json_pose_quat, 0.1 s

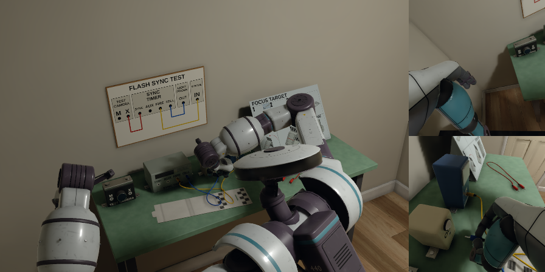R 692 -308 36, 44 -6 -90, -45 -88 -16, 0, tips 25 43 133, 27 68 135, 9 56 77. L 592 424 325, 0 0 -100, -100 0 0, 119, tips 22 14 152, 30 -130 154, 6 -130 154. Base. Camera -387 816 1162, 62 -61 -50, -72 -69 -6
{"right": {"position": [0.692, -0.308, 0.036], "rotation": [0.028, -0.943, 0.243, -0.226], "gripper": 0.000, "thumb": [0.025, 0.043, 0.133], "index": [0.027, 0.068, 0.135], "middle": [0.009, 0.056, 0.077]}, "left": {"position": [0.592, 0.424, 0.325], "rotation": [0.000, -0.707, 0.707, 0.000], "gripper": 0.119, "thumb": [0.022, 0.014, 0.152], "index": [0.030, -0.130, 0.154], "middle": [0.006, -0.130, 0.154]}, "base": [0.000, 0.000, 0.000]}

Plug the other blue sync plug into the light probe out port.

{"right": {"position": [0.711, -0.315, 0.036], "rotation": [0.021, -0.936, 0.237, -0.258], "thumb": [0.027, 0.056, 0.127], "index": [0.030, 0.056, 0.128], "middle": [0.009, 0.055, 0.078]}}
